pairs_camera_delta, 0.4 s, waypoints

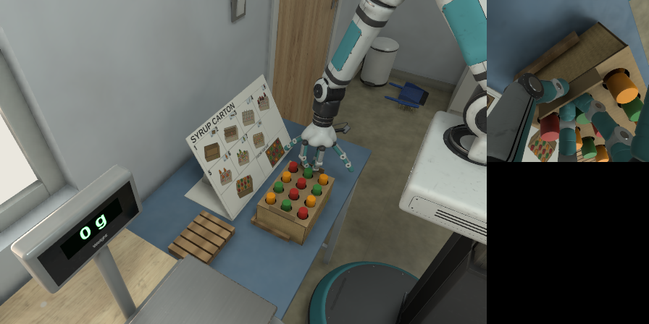R 220 12 1103, -8 85 53, -52 42 -75, 9, tips 0 -12 146, 111 -36 130, 7 10 147, -8 10 147, -108 -35 133. Base. Camera 870, 1 -73 -69

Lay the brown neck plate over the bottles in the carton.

position x=+4 y=-35 z=-23 grip=+12 thumb thumb_x=+0 thumb_y=-8 thumb_z=+1 index index_x=+1 index_y=+0 index_z=-1 middle middle_x=+4 middle_y=+5 middle_z=+0 ring ring_x=-4 ring_y=+6 ring_z=+0 little little_x=-4 little_y=-2 little_z=-3 | base forward=+0 left=+0 turn_left=+0.0
